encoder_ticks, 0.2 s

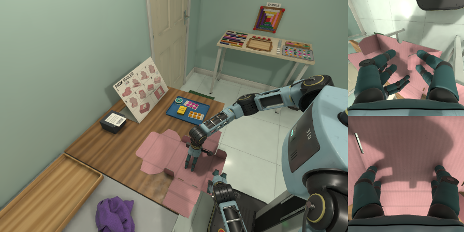R joints 47 13 -75 73 49 -81 -30, 448 -29 775, 0 -1 -100, 2 100 -1, 112, tips 19 -66 131, 19 66 131, -19 66 131, -19 -66 131. L joints 3 50 -51 124 45 -50 -37, 302 64 813, 15 -56 -82, 4 83 -56, 41, tips 18 29 131, 19 -28 131, -19 -28 131, -19 30 132. Torso joints 753. Base. Camera 343 461 1636, 29 -62 -72, -90 -43 0
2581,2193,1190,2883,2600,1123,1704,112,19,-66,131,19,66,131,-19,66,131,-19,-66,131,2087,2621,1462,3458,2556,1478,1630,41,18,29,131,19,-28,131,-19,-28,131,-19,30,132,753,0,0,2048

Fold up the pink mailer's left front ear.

2580,2178,1181,2855,2592,1124,1705,101,19,-63,132,19,59,134,-19,60,134,-19,-64,132,2018,2579,1437,3526,2253,1390,1769,40,18,28,131,19,-28,131,-19,-28,131,-19,29,132,752,0,0,2048
